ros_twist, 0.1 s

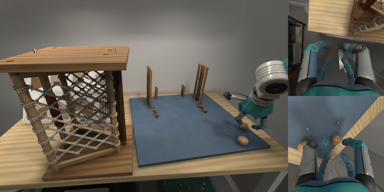R 459 -525 77, 29 -35 -89, -14 -94 32, 44, tips 0 -29 123, 29 0 123, 0 29 123, -28 0 123. L 424 253 219, 36 -3 -93, 61 -75 25, 46, tips 0 30 123, 30 0 123, 0 -30 123, -30 0 123. Base. Head -17 27. Camera 164 -27 393, 85 -26 -45, -29 -96 0

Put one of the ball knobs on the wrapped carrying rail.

right_twist: {linear: {x: 0.011, y: -0.015, z: -0.038}, angular: {x: 0.00, y: 0.00, z: 0.00}}
right_gripper: {position: 0.044}
right_thumb: {thumb_x: 0.000, thumb_y: 0.000, thumb_z: 0.000}
right_index: {index_x: 0.000, index_y: 0.000, index_z: 0.000}
right_middle: {middle_x: 0.000, middle_y: 0.000, middle_z: 0.000}
right_ring: {ring_x: 0.000, ring_y: 0.000, ring_z: 0.000}
left_twist: {linear: {x: 0.000, y: 0.000, z: 0.000}, angular: {x: 0.00, y: 0.00, z: 0.00}}
left_gripper: {position: 0.046}
left_thumb: {thumb_x: 0.000, thumb_y: 0.000, thumb_z: 0.000}
left_index: {index_x: 0.000, index_y: 0.000, index_z: 0.000}
left_middle: {middle_x: 0.000, middle_y: 0.000, middle_z: 0.000}
left_ring: {ring_x: 0.000, ring_y: 0.000, ring_z: 0.000}
cmd_vel: {linear: {x: 0.000, y: 0.000}, angular: {z: 0.00}}
head: {pan: 0.00, tilt: 0.00}
